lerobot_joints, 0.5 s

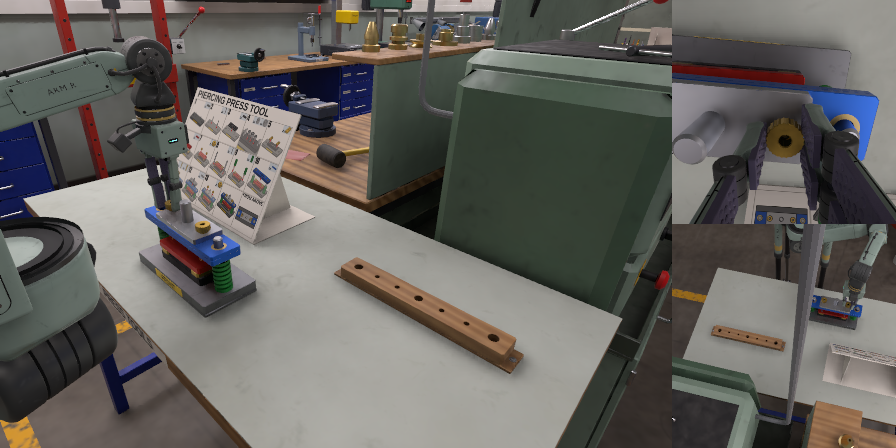R joints -105 107 68 112 -115 -103 -18, 514 287 148, 0 0 -100, -7 100 0, 23. Torso joints 611. Base. Camera 198 -429 485, 65 60 -47, 68 -73 2
{"j1.pos": -104.8, "j2.pos": 106.9, "j3.pos": 67.6, "j4.pos": 111.9, "j5.pos": -115.0, "j6.pos": -103.4, "j7.pos": -17.7, "grip.pos": 19, "t1.pos": 610.6, "forward.pos": 0.0, "left.pos": 0.0, "turn_left.pos": 0.0}

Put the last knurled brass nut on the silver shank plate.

{"j1.pos": -104.3, "j2.pos": 106.3, "j3.pos": 67.4, "j4.pos": 112.0, "j5.pos": -114.2, "j6.pos": -103.9, "j7.pos": 48.0, "grip.pos": 1, "t1.pos": 610.7, "forward.pos": 0.0, "left.pos": 0.0, "turn_left.pos": 0.0}
